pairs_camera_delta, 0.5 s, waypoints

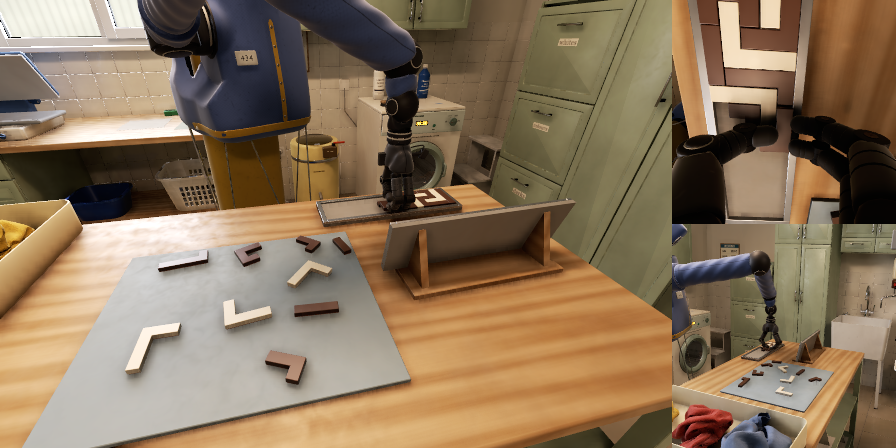R 158 -51 854, 1 86 51, 21 50 -84, 12, tips 0 -18 158, 15 16 160, -15 16 160. Camera 430, -1 -86 -52

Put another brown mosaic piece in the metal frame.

position x=+1 y=+4 z=+4 rotation rx=+0.0 ry=+0.0 rz=-0.1 grip=-12 thumb thumb_x=+0 thumb_y=+4 thumb_z=-2 index index_x=+0 index_y=-3 index_z=-1 middle middle_x=+0 middle_y=-3 middle_z=-1
